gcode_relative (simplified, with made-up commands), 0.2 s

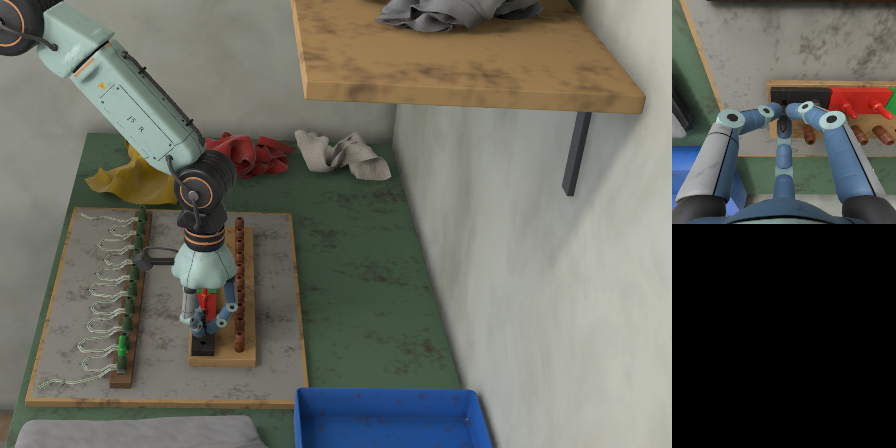R 566 -197 875, 1 0 -100, 51 86 0, 6, tips 0 -11 146, 9 6 146, -10 6 146. Base. Camera 556 -1575 1861, 13 86 -50, 99 -10 8

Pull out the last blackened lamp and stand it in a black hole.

G91 G1 X1.0 Y1.5 Z-9.1 A0.0 B0.0 C0.0 S0.0
M100 (thumb) 0.0 -3.0 2.0
M100 (index) 3.0 2.0 3.0
M100 (middle) -4.1 2.0 3.0
